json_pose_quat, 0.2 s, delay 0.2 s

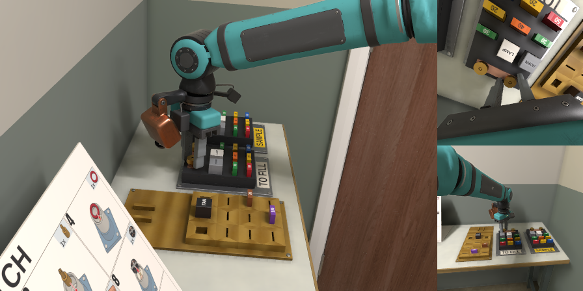R 499 -391 49, 0 0 -100, -39 92 0, 31. Camera 710 424 521, -27 -84 -46, -96 27 7
{"arm": {"position": [0.499, -0.391, 0.049], "rotation": [0.001, 0.201, -0.980, 0.000], "gripper": 0.031}}

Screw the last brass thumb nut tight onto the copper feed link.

{"arm": {"position": [0.499, -0.391, 0.048], "rotation": [0.002, 0.275, -0.962, -0.001], "gripper": 0.000}}
